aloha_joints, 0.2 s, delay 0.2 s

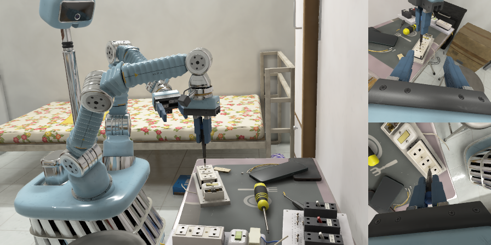R joints 23 24 30 61 -32 99 -76, 535 -369 140, 0 0 -100, -97 22 0, 14. L joints -76 22 -32 112 108 17 62, 426 -228 175, 43 -84 -34, -89 -46 0, 61. Torso joints 182. Camera 671 -1383 474, -18 95 -27, 98 16 -7
[-1.324, 0.376, -0.567, 1.963, 1.878, 0.299, 1.083, 0.65, 0.395, 0.426, 0.525, 1.057, -0.566, 1.721, -1.333, 0.15, 0.182]

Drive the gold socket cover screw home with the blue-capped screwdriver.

[-1.325, 0.378, -0.570, 1.966, 1.889, 0.302, 1.073, 0.65, 0.500, 0.450, 0.707, 1.072, -0.643, 1.738, -2.183, 0.01, 0.183]
